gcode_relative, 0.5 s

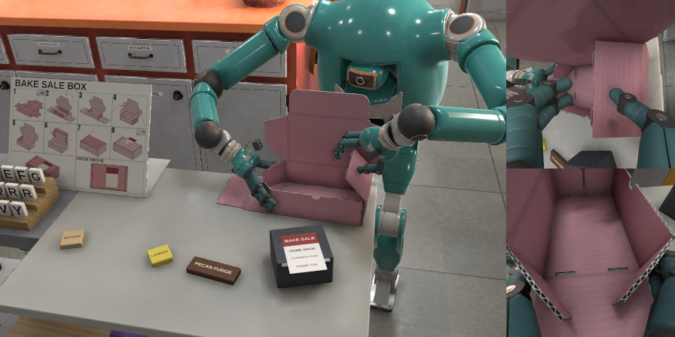R 503 -131 788, -2 84 -54, 100 5 5, 126, tips 0 -77 143, 12 81 142, -12 77 144. L 493 49 909, -34 -61 -72, -7 78 -62, 46, tips 0 33 146, 12 -31 147, -12 -31 147. Base. Camera 1544 290 1600, -75 -36 -55, -40 91 -5

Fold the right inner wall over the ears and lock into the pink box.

T1 G91 G1 X0.0 Y0.0 Z0.0 A0.0 B0.0 C0.0 S123.8
T2 G91 G1 X0.2 Y-32.3 Z-41.5 A10.9 B2.4 C-0.7 S43.2
T2 M100 (thumb) 0.0 -0.9 0.6
